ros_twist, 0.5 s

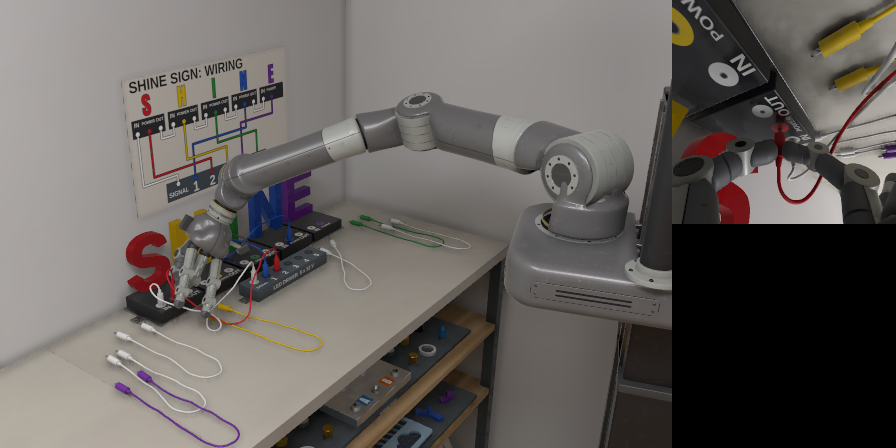R 857 54 59, 42 40 -82, -68 73 1, 4, tips 0 -19 160, 30 126 155, 0 8 163, -30 125 156. Base. Camera 57 1248 804, 31 -86 -40, -94 -34 -1

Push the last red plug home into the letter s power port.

twist: {linear: {x: 0.001, y: 0.000, z: -0.010}, angular: {x: 0.00, y: 0.00, z: 0.00}}
gripper: {position: 0.000}
thumb: {thumb_x: 0.000, thumb_y: 0.000, thumb_z: 0.000}
index: {index_x: 0.000, index_y: 0.000, index_z: 0.000}
middle: {middle_x: 0.000, middle_y: 0.000, middle_z: 0.000}
ring: {ring_x: 0.000, ring_y: 0.000, ring_z: 0.000}
cmd_vel: {linear: {x: 0.000, y: 0.000}, angular: {z: 0.000}}
